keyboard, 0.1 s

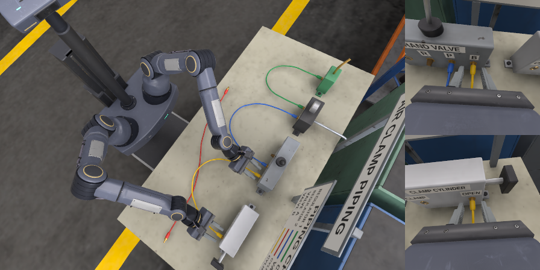R -41 997 -82, 61 67 -43, -58 0 -81, 40. L 131 995 165, 63 64 -44, -58 0 -82, 40. Base. Camera 1062, -9 94 33, 100 10 0

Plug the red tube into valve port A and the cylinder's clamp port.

R> a5 r7 w2 e3 L> a7 r10 w14 q2 l1
